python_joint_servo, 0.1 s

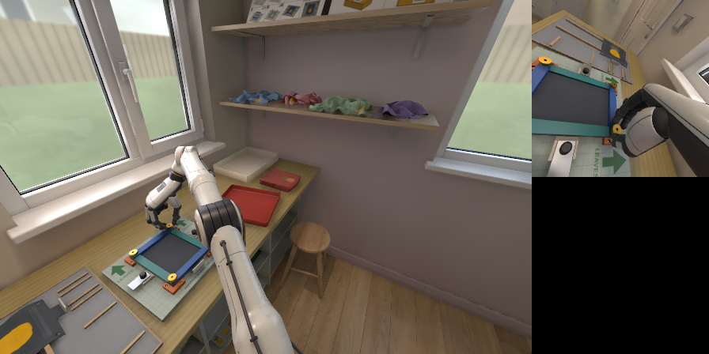R joints 15 56 38 0 113 -136, 757 -49 869, 0 0 -100, 11 99 0, 19, tips 21 45 176, 34 85 178, 9 85 177, -14 61 79, -31 59 72. Torso joints 359. Base. Camera 9 94 1452, 64 -59 -49, -68 -73 0
arm.servo_j([0.255, 0.970, 0.661, -0.008, 1.968, -2.366])
arm.gripper.move(0.019)
arm.move_thumb(0.021, 0.045, 0.176)
arm.move_index(0.034, 0.085, 0.178)
arm.move_middle(0.009, 0.085, 0.177)
arm.move_ring(-0.014, 0.061, 0.079)
arm.move_little(-0.031, 0.059, 0.072)
torso.move(0.359)
base.move(0.000, 0.000, 0.000)

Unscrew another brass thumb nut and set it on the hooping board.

arm.servo_j([0.255, 0.971, 0.663, -0.007, 1.967, -2.366])
arm.gripper.move(0.024)
arm.move_thumb(0.021, 0.042, 0.176)
arm.move_index(0.034, 0.090, 0.178)
arm.move_middle(0.009, 0.090, 0.177)
arm.move_ring(-0.014, 0.060, 0.081)
arm.move_little(-0.031, 0.058, 0.074)
